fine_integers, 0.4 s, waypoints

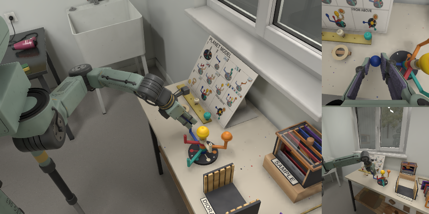R 682 120 86, 49 13 -86, 25 -97 0, 27. Base. Camera 523 -578 801, 7 75 -66, 98 -19 -11
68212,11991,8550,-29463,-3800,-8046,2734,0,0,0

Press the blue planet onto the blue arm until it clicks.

68391,12122,7346,-29449,-3798,-8063,1818,-2,12,4
